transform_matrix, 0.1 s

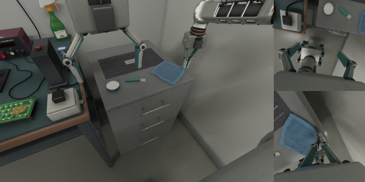R 665 -518 810, 0 0 -100, -30 -95 0, 3. L 491 -65 1017, 0 0 -100, 0 -100 0, 144. Camera 224 -31 1225, 63 -26 -73, -38 -93 0
right matrix: 0.953 -0.304 0.001 0.665 -0.304 -0.953 0.005 -0.518 0.000 -0.005 -1.000 0.810; gripper: 0.003
left matrix: 1.000 0.003 -0.001 0.491 0.003 -1.000 -0.001 -0.065 -0.001 0.001 -1.000 1.017; gripper: 0.144

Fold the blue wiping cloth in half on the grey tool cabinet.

right matrix: 0.950 -0.313 -0.002 0.664 -0.313 -0.950 -0.004 -0.520 -0.001 0.004 -1.000 0.806; gripper: 0.032
